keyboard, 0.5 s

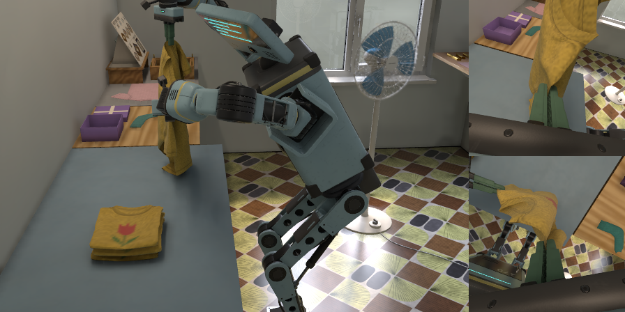R -228 365 1850, 0 100 0, -69 0 73, 2. L -225 573 1697, -14 45 88, 99 1 16, 2. Base. Camera 853, 0 40 92, 100 0 0

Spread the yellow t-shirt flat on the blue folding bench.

R> d6 w13 q14 L> d11 r39 s27 k12 e3 l2 x2
